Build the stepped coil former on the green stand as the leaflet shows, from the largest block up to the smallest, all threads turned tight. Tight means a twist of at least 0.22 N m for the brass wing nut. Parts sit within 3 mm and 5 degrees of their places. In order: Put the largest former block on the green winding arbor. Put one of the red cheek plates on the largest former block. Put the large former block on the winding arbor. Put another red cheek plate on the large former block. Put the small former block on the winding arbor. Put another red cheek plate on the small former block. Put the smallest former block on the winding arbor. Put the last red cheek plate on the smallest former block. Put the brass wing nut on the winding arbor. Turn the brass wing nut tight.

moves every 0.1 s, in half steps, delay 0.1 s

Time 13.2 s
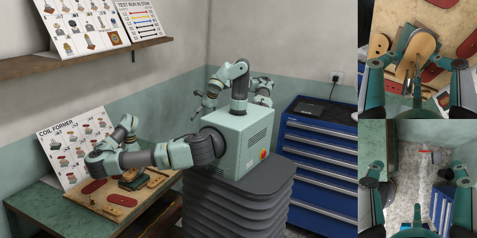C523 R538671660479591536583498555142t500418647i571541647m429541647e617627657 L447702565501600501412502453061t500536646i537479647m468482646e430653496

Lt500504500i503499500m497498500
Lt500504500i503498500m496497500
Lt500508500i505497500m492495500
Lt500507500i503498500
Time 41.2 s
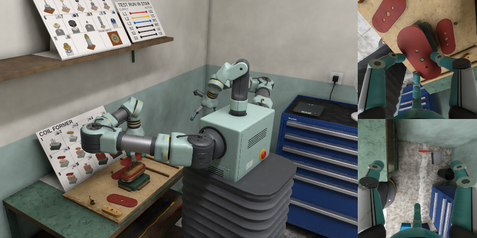C523 R538671660479591536583498555142t500418647i571541647m429541647e617627657 L453683562500600500415500553059t500540646i530480646m470480646e428627496

L500510498
L502510498
L502510496
hold
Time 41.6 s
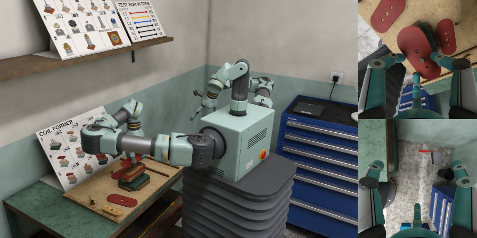C523 R538671660479591536583498555142t500418647i571541647m429541647e617627657 L453685562500600500415500553059t500540646i530480646m470480646e428628496

hold
L500500498
hold
hold
hold
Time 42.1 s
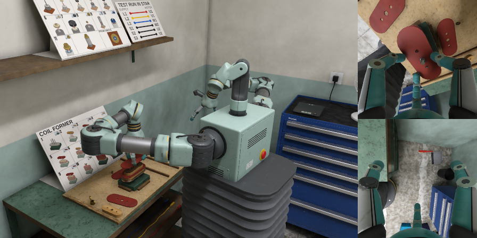C523 R538671660479591536583498555142t500418647i571541647m429541647e617627657 L453686562500600500415500553059t500540646i530480646m470480646e428629496

L500512498
L500526496
L500540496
L500542496
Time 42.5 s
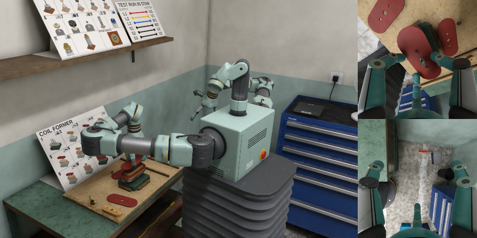C523 R538671660479591536583498555142t500418647i571541647m429541647e617627657 L453688562500600500415501553059t500540646i530480646m470480646e428630496

L500534498
L502522498i499503499
Lt500498500i502501500m499502500
Lt500504500i507498500m493498500
